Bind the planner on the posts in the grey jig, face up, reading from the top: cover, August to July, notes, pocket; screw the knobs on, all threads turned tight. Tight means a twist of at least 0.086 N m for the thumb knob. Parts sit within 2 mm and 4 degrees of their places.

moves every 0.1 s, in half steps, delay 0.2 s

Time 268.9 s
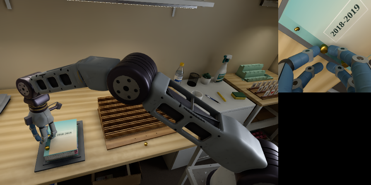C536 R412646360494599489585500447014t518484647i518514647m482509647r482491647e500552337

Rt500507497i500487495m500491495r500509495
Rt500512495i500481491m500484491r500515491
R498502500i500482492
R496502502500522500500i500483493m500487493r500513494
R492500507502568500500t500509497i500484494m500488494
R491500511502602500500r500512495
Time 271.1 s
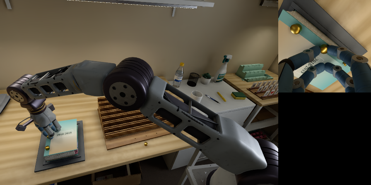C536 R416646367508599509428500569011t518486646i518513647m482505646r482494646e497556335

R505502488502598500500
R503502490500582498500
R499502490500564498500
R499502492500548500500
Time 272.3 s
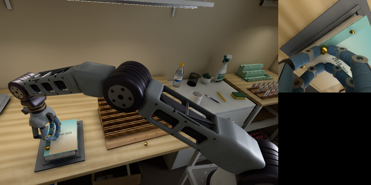C536 R417646363511599496533500594011t518486646i518512647m482505646r482494646e497558336

hold
hold
hold
R502502498500510500500
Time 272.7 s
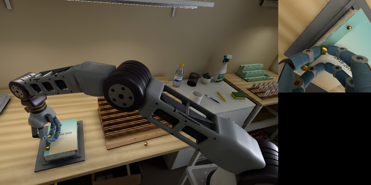C536 R417646363510599495544500590011t518486646i518512647m482505646r482494646e497558337

R500500496500520500500
R500500496500522498500
R500502496498520498500
R500502498498512500500
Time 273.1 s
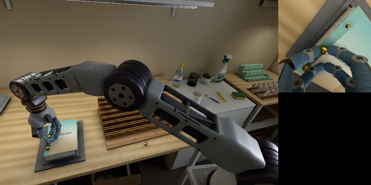C536 R417646362510599494555500584011t518486646i518512647m482505646r482494646e497558337

hold
R500500498500500500500
hold
Rt500510496i499482492m500486493r500514493
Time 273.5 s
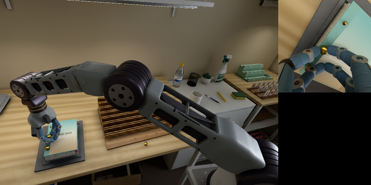C536 R417646362510599492560500580011t518486646i518512647m482505646r482494646e497558337

Rt500517491i499473485m500477486r500523486
Rt501521489i499468481m500472482r500528482
Rt501521489i499468481
R502500498500502500500i499468482
R500502496500518500500i499468482
R498502494500536500500i499468482
R498502494500544500500
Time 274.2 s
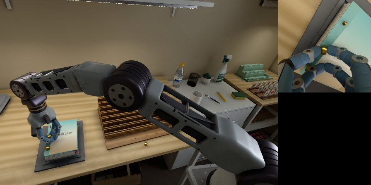C536 R417646362510599492562500579009t519487646i518512646m482505645r482495645e497558337

R498504494500542500500
R499508492500526498500t500513494i499474485m500475485r500525485
R499510492500510498500t500512495i500478488m500478487r500522487
Rt500507497i500484492m500484491r500516492
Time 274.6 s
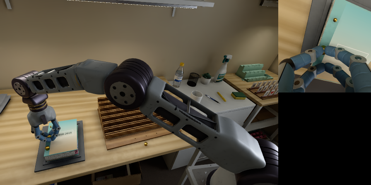C536 R416645362506599491583500556000t519491644i518507645m482505645r482495645e498557338

Rt500503499i500490496m500490495r500510495
Rt500501500i500494498m500493497r500507497
Rt500498501i500498499m500498499r500502499
Rt500493502i500506501m500507501r500493501
Rt500490503i500511502m500513501r500488501
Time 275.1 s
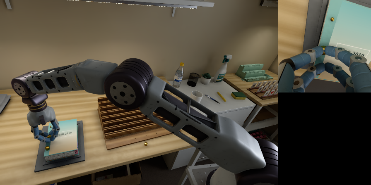C536 R416645362506599491584500555002t519490644i518508645m482506646r482494645e498556337

R502508494t500490503i500512502m500512501r500488501
Rt500493502i500511503
Rt500498500
R500500500
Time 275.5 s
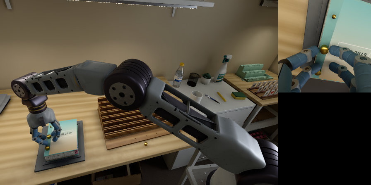C536 R416646360507599490584500555023t519480647i518519646m482518647r482482646e497557337

Ri500502500m500501500
Rt500501500
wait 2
R500498500
R500494502500492500500
R504494506498456500500i500499500
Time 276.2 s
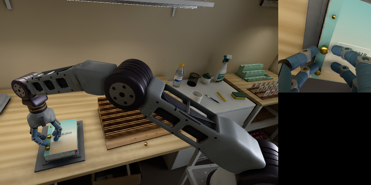C536 R416646361507599490583500555024t519481647i518521647m482520647r482481647e497557337

R509498507498420500500
R507502510500402500500
R505500512500398500500
R505500514498398500500
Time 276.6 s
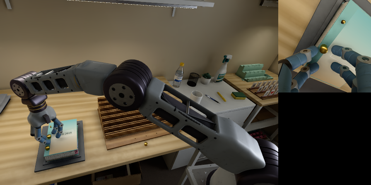C536 R417645362511599494546500589024t519481647i518520646m482520647r482481647e497558337

R503500514498398500500
R499500514500398500500
R495500512500398500500
R493500511498400500500
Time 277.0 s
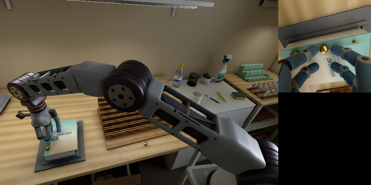C536 R418645366511599505462500593023t519481647i518520646m482520647r482481647e497557335

R491500509498406500500
R494498506500440500500
hold
R500500500
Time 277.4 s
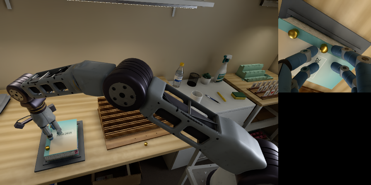C536 R416645368508599510420500559023t519481647i518520646m482520647r482481647e497555334

hold
hold
R500504498500500502500
R498506498t500502500i500499500m500498500r500502500
Rt500505500i500495500m500495500r500505500
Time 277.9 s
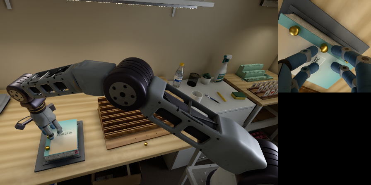C536 R416645368507599510420500559023t519481647i518520646m482520647r482481647e498554334

Rt500505500m500495500
Rt500505500i500495500m500495500r500505500
Rt500500499i500495500m500494500r500505500
Rt500499499i500495500m500495500r500505500
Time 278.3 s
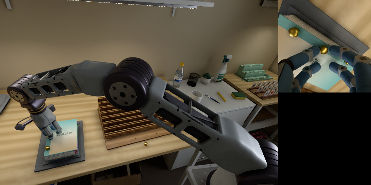C536 R416646368507599510420500559014t519485647i518515647m482514647r482486647e497554334

Ri500499500m500494500r500505500
Ri500501500m500494500r500505500
Rm500494500r500505500
Ri500498499m500498499r500501499
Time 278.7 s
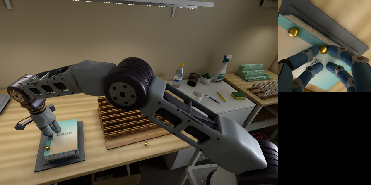C536 R416646368507599510420499559015t519483646i518514647m482508647r482491647e497555334

Rt500504499i500492497m500494497r500505497
Rt500508497i500487495m500489494r500510495
Rt500509496i500485494m500487493r500513494
R502500498500510500500t500509497m500488494
R502500498500518500500t500508497
R502500498500522500500
